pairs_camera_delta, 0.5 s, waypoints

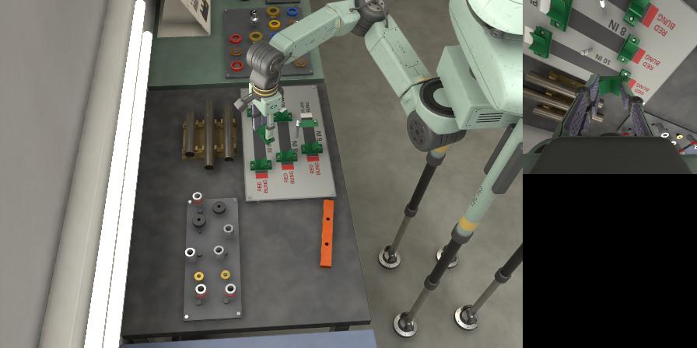R 10 -127 1402, 0 60 80, 50 70 -52, 34. Base. Camera 1165, -1 -60 -80

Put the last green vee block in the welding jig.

position x=+87 y=-71 z=+42 rotation rx=-0.4 ry=-20.0 rz=-27.3 grip=-34 | base forward=+0 left=+0 turn_left=+0.0
